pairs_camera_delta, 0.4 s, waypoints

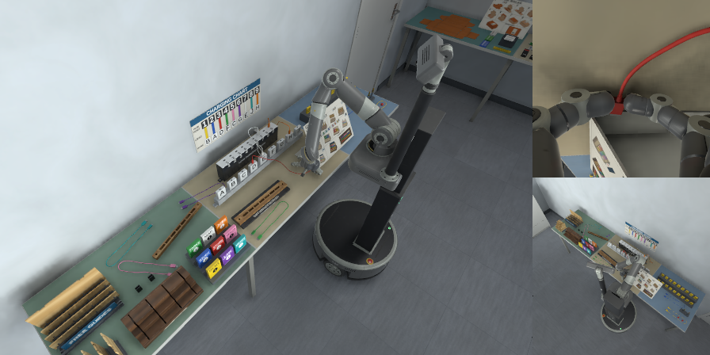R 279 -51 1920, 15 29 94, -82 -50 29, 9, tips 0 -19 158, 30 115 165, 0 13 160, -30 108 169. Base. Camera 1442, 0 -65 -76

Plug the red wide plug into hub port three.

position x=-8 y=-30 z=-39 rotation rx=+5.3 ry=-4.5 rz=-0.5 grip=-9 thumb thumb_x=+0 thumb_y=+12 thumb_z=-8 index index_x=+0 index_y=-13 index_z=+8 middle middle_x=+0 middle_y=-18 middle_z=-11 ring ring_x=+0 ring_y=-11 ring_z=+7 | base forward=+0 left=+0 turn_left=+0.0
